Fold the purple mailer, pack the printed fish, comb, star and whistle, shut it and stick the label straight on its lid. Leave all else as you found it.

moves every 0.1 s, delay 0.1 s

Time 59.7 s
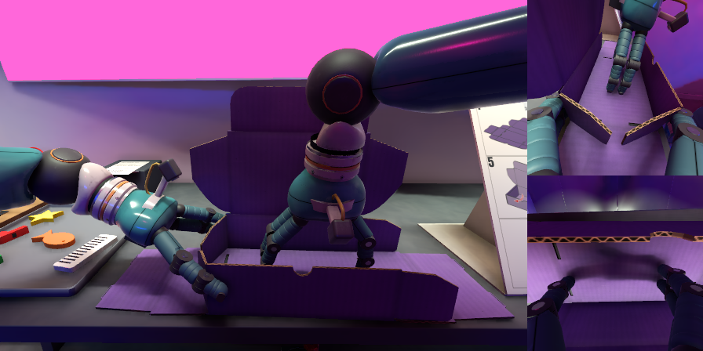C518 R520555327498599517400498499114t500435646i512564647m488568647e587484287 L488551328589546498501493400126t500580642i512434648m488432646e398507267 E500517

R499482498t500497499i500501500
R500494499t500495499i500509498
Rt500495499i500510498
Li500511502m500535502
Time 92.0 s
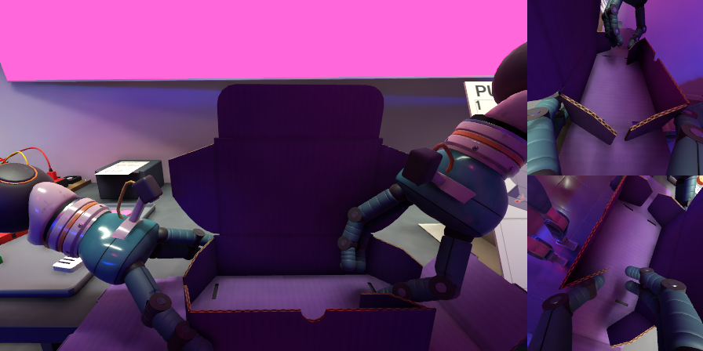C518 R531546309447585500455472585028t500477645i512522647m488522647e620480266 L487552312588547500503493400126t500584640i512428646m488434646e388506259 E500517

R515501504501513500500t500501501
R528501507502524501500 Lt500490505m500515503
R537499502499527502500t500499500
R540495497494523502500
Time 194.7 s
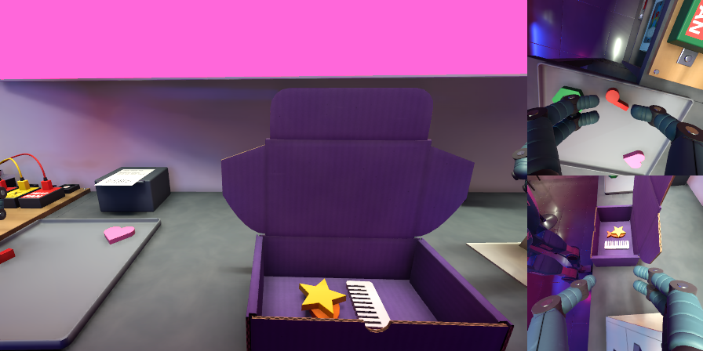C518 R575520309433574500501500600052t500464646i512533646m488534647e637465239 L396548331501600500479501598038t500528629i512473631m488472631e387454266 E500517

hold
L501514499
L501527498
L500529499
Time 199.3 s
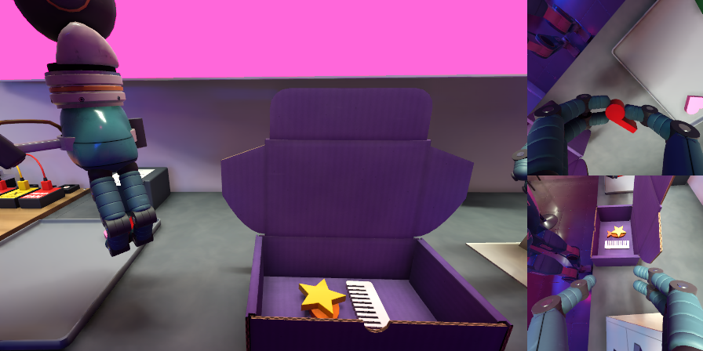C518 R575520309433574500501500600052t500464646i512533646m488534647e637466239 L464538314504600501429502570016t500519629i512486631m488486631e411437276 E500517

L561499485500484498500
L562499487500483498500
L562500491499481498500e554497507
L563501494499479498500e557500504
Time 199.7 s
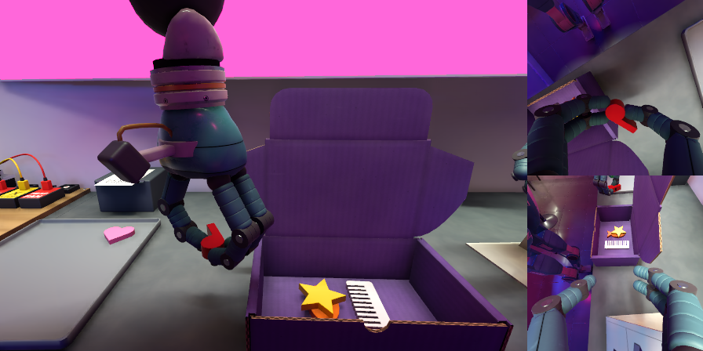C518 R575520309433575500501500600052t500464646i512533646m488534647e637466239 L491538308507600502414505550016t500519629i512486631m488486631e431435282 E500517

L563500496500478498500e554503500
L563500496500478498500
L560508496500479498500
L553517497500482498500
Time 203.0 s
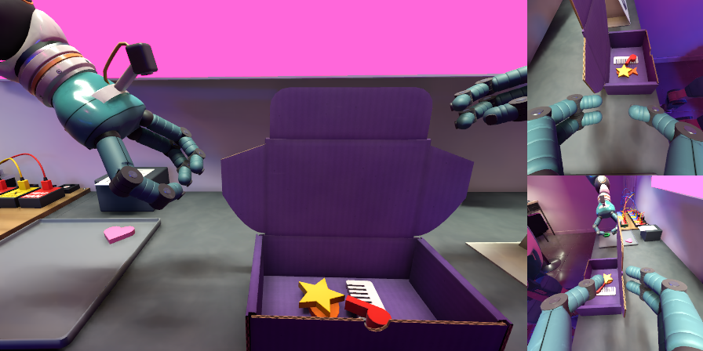C518 R561503324409541504504500600030t500476645i512523646m488523646e632477249 L479523321572569508503509400032t500525629i512476631m488476631e400438270 E500517

R496499504500501503500 L511502525495488494500e514505512
L511503515498496498500e513503510
R500499501 Le505500503
hold
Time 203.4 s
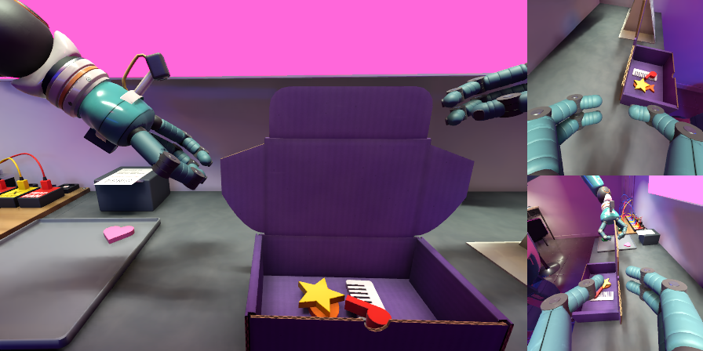C518 R560503325407537505505500600030t500476645i512523646m488523646e631481250 L482523330575564516521499402032t500525629i512476631m488476631e403440273 E500517

hold
hold
hold
hold
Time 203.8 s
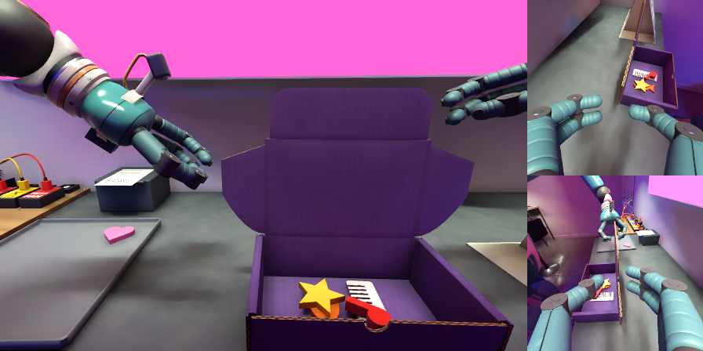C518 R560503325407537505505500600030t500476645i512523646m488523646e631481250 L482523330575564516521500402032t500525629i512476631m488476631e403440273 E500517

R501499500
hold
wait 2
R499500501 L500500501
R499500503 L499500503 B498499500
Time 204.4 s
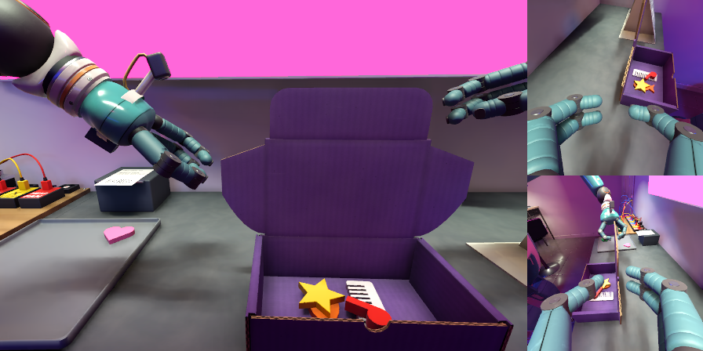C518 R560503325407537505505500600030t500476645i512523646m488523646e631481250 L482523330575564516521500402032t500525629i512476631m488476631e403440273 E500517

R498500505 L498500505 B495498500
R498500506 L498500506 B492497500
R497500508 L497500508 B490497500
R496500510 L496500511 B489497500
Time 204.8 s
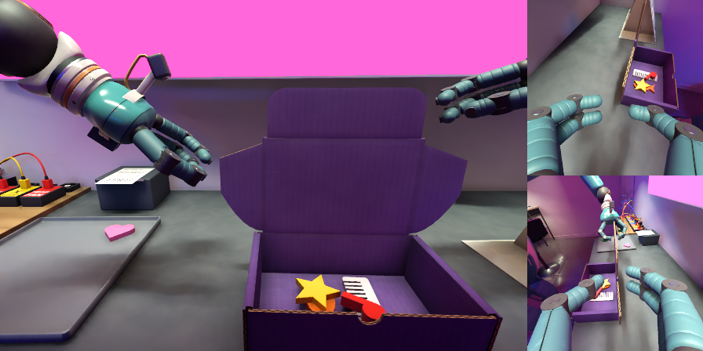C518 R559503328407537505505500600030t500476645i512523646m488523646e630481253 L481523332575564516521500402032t500525629i512476631m488476631e404440274 E500517

R496500513 L496500512 B488496500
R495500514 L496500513 B487495500
R495500513 L496500514 B486495500
R495500513 L495499514 B486495500
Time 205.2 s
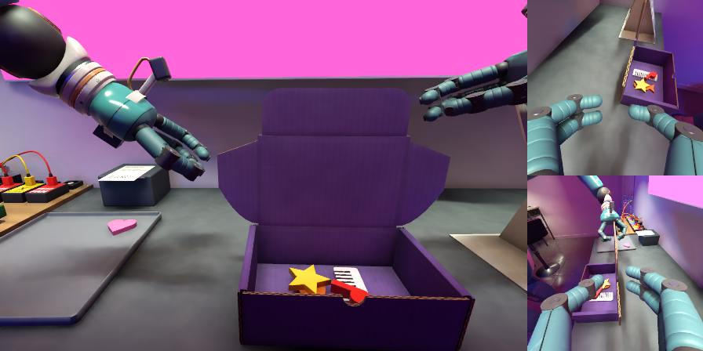C518 R557503333407537505505500600030t500476645i512523646m488523646e626483258 L479523338575564516521500402032t500525629i512476631m488476631e405442276 E500517

R495499514 L495500513 B486495500
R495500513 L495501513 B487496500
R496501512 L496501513 B488496500
R497500511 L497499511 B490496500
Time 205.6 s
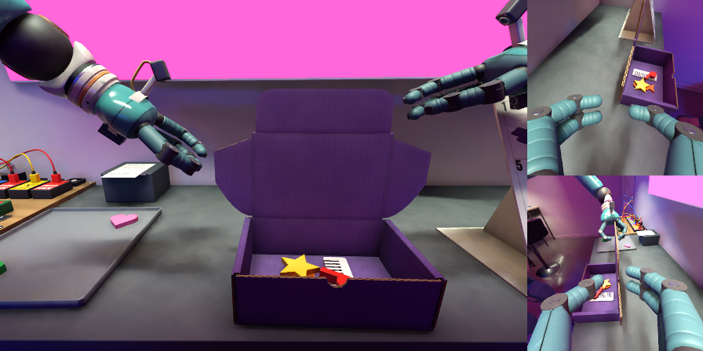C518 R555503339407537505505500600030t500476645i512523646m488523646e622484263 L477523344575564516521500402032t500525629i512476631m488476631e407444278 E500517

R497500508 L498500508 B491497500
R498501506 L498500506 B493498500
R498501504 L498501504
B499500500
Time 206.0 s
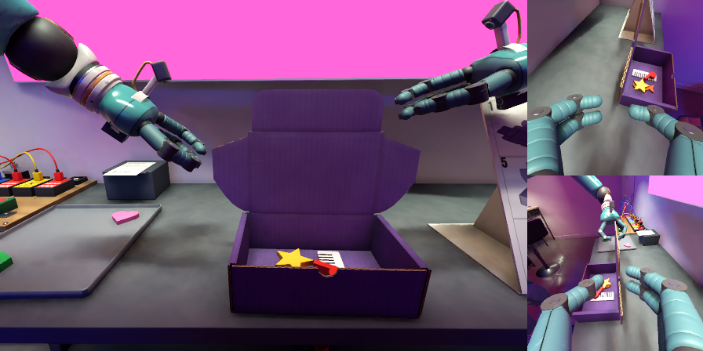C517 R554503342407537505505500600030t500476645i512523646m488523646e619485266 L476523347575564516521500402032t500525629i512476631m488476631e409446279 E500517

hold
L500500500
hold
R500499500
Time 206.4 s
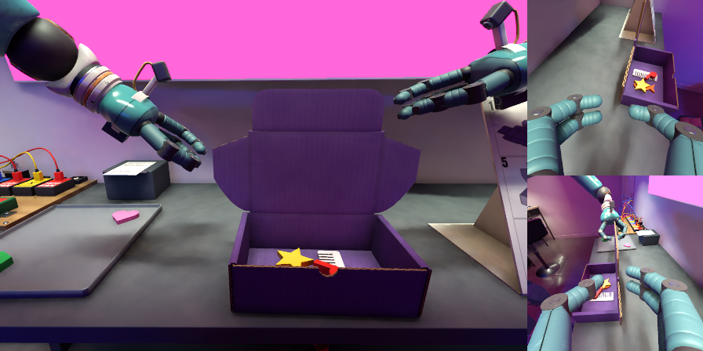C518 R554503343407537505505500600030t500476645i512523646m488523646e619484266 L476523347575564516521500402032t500525629i512476631m488476631e409446279 E500517

hold
hold
hold
R490501501t500503500i500497500m500497500 L508500499500502500500t500495500i500505499m500505499
R480501501499499500500t500504500i500496500m500496500 L515501498500503500500t500494500
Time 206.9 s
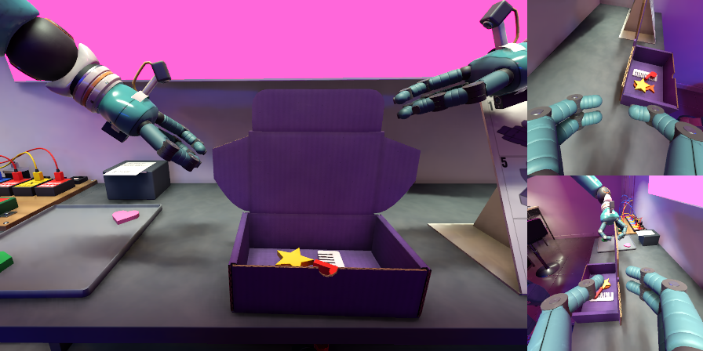C518 R553503343407537505506500600030t500476645i512523646m488523646e619484266 L476523347575564516521500402032t500525629i512476631m488476631e409446279 E500517

R474502502i500496500 L519502497500504500500i500505500m500505500
R474502503499499500500t500504500i500496500m500496500 L519501498500504500500t500497500i500505500m500505500
R477501502t500504500i500496500m500496500 L518500498500504500500t500498500i500505500m500505500
R481500501500499500500i500496500m500496500 L515500498500503500500t500498500i500505500m500505500
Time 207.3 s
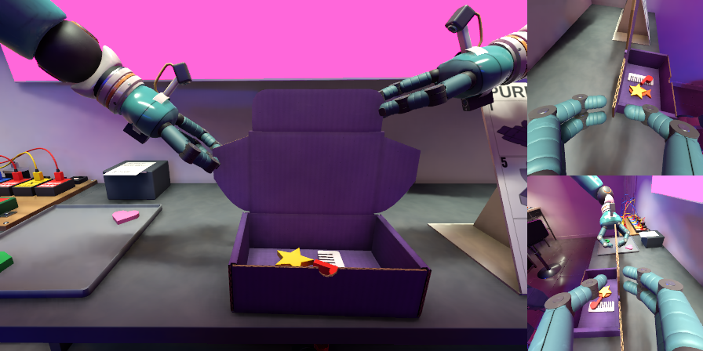C518 R542504344407537503504502600020t500481645i512518646m488518646e615486269 L484524346576565511515500401020t500519629i512482631m488483631e414447281 E500517

R490500500t500504500i500496500m500496500 L508500499500502500500t500497500i500505500m500505500
R496501500t500504500i500496500m500496500 L502500500t500496500i500505500m500505500
Ri500496500m500496500 Lt500496500i500505500m500505500
Rt500504500i500496500m500496500 Lt500496500i500505500m500505500
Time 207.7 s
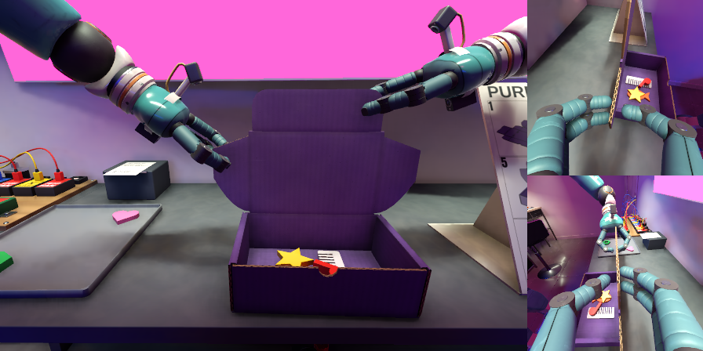C518 R538504344407537502503502600011t500486645i512513646m488514646e613486271 L487524346576565509513500401011t500516630i512488631m488488631e416447282 E500517

R501500500t500504500i500496500m500496500 Lt500496500i500505500m500505500
Ri500496500m500496500 Lt500496500i500505500m500505500
Rt500504500i500496500m500496500 Lt500496500i500504500m500504500
R500500499502500500500t500504500i500495500m500496500 Lt500500499i500500499m500501499
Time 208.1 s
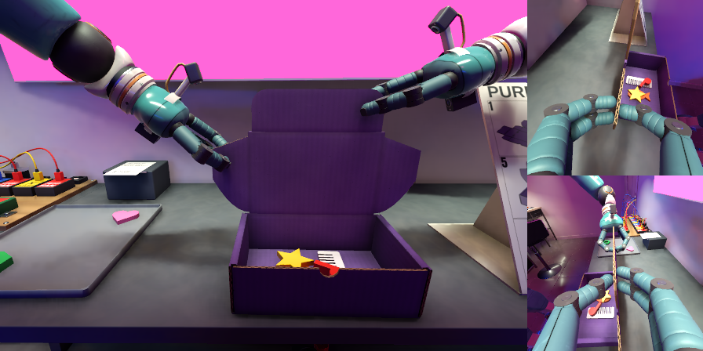C518 R539504344407537502503502600003t500490645i512509646m488509646e613486271 L487524345576565509513500401001t500512630i512494631m488493631e416447282 E500517

R500501495516500499500t500502500i500498500m500501500 Lt500495496i500504497m500505496
R500502489531500499500t500508496i500493497m500494497e524507475 Lt500489492i500508494m500509493
R500504484542500499500t500517490i500485492m500487493e528513467 Lt500485490i500511493m500512492
R500507483548500499500t500523486i500478488m500481491e524523463 Lt500486490i500509494
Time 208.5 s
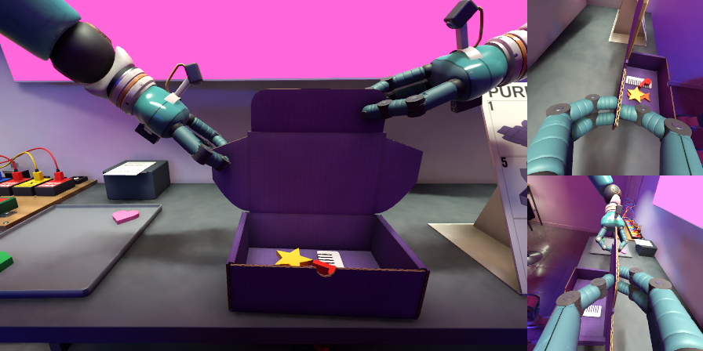C518 R538504341408536514503471596000t500492645i512509647m488507645e618488266 L487524345576565509512500401000t500511629i512496629m488494630e416447282 E500517

R500511484552500498500m500484493e517535462 Lt500485490i500510494m500513493
R500515486554500498500i500475487m500486493e507547463
R500519489554500498500e494560466
R502521493554501498500e479568469 Lm500513492
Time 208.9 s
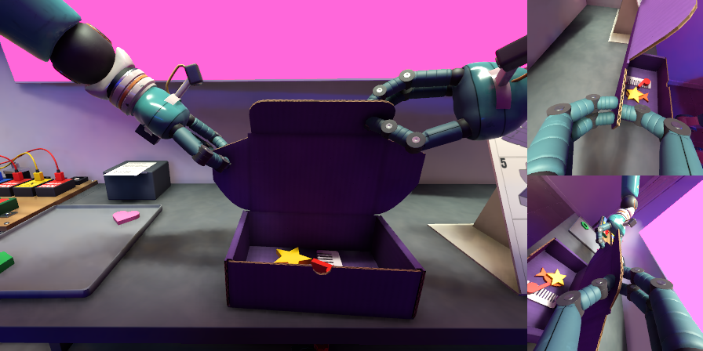C517 R538507335408517535502412547000t500493644i512511647m488505645e626502250 L487524345576565509512500401000t500511630i512496629m488494631e416448283 E500517

R502522497552501498500e465569475
R503521500551501498500e454562483
R502521503547501498500
R502519505543501498500t500520488m500483492
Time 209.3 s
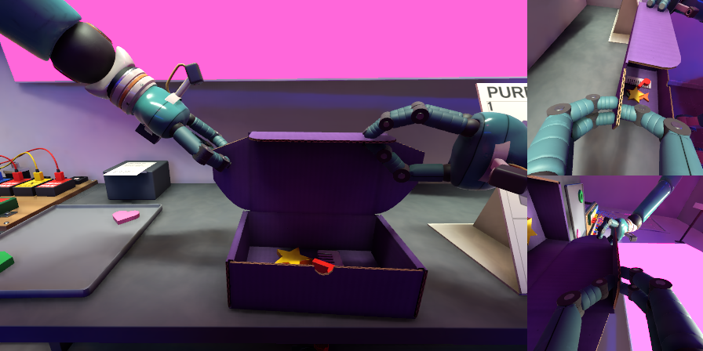C517 R538514334408489539500404472000t500494644i512510647m488506645e613529240 L487524345576565509512500401000t500510630i512496630m488494631e416448283 E500517

R502516504532500498500
R502511503520500499500
R502508502510500499500
hold
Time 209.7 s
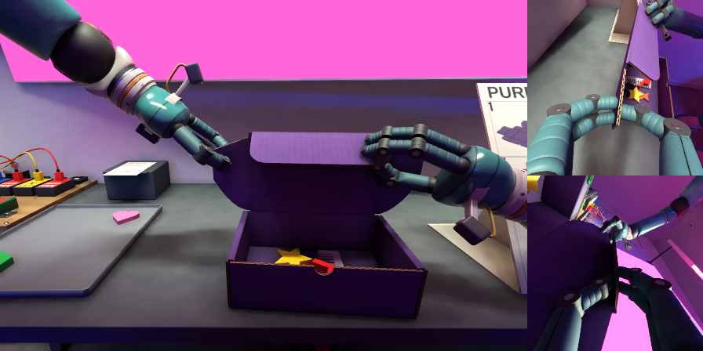C518 R538518335408475532499424435000t500494644i512509647m488507646e597539242 L487524345576565509512500401000t500510630i512496630m488494631e416447282 E500517

hold
R502500498478500500500t500518490i500479489m500484492e522492491
R502495496457500501500t500508496i500490496m500492497
R502490495450500502500t500500499i500501500m500499500e551467493 L500500500
